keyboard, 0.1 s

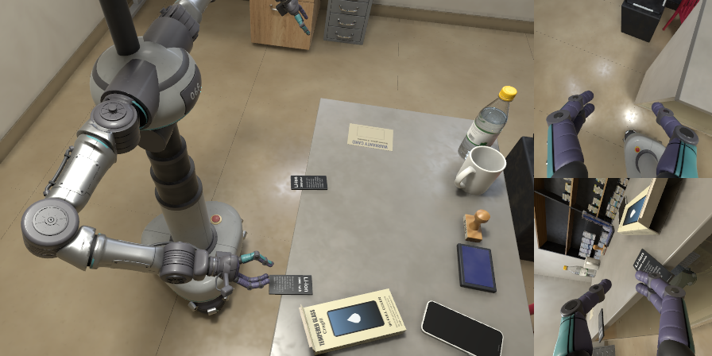R 1 731 325, 96 28 3, -23 85 -47, 24, tips 0 -18 96, 8 18 96, -8 18 97. L 113 649 1054, 57 82 7, 11 1 -99, 60, tips 0 36 96, 8 -35 97, -8 -35 97. Camera 1654, 0 80 60, 100 0 0

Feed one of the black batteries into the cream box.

R> a4 f1 i3 e1 l2 x3 L> r2 w12
